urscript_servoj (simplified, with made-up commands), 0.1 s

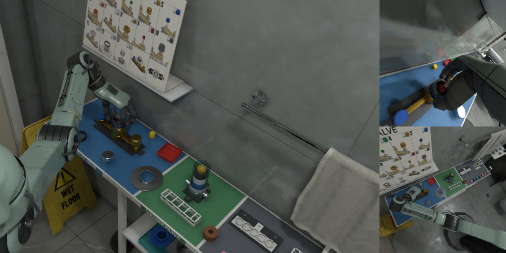R joints -45 61 46 -40 -110 88, 670 406 93, 1 -2 -100, 56 -83 3, 58, tips 19 18 149, 31 94 150, 9 95 150, -13 49 80. Torso joints 493. Camera 7 -450 988, 61 47 -64, 68 -72 12
servoj([-0.7855, 1.0570, 0.7957, -0.7050, -1.9123, 1.5419])
rq_move(127)
set_thumb([0.019, 0.018, 0.149])
set_index([0.031, 0.094, 0.150])
set_middle([0.009, 0.095, 0.150])
set_ring([-0.013, 0.049, 0.080])
set_torso([0.493])

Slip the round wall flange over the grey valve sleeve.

servoj([-0.7875, 1.0622, 0.8173, -0.7116, -1.9336, 1.5250])
rq_move(139)
set_thumb([0.019, 0.022, 0.149])
set_index([0.031, 0.090, 0.150])
set_middle([0.009, 0.091, 0.150])
